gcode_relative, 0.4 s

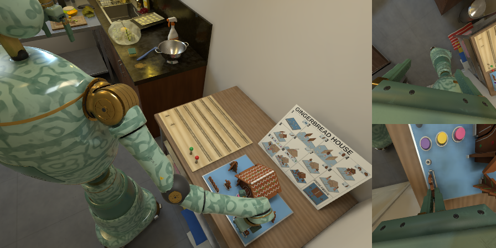R -32 -729 69, -1 0 -100, 71 -71 0, 6. L 346 223 520, 0 0 -100, 0 -100 0, 110. Base. Camera -287 -529 942, 62 16 -77, 29 -96 3

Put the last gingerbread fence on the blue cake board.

T1 G91 G1 X1.1 Y0.0 Z-11.3 A-0.5 B0.0 C0.0 S7.0
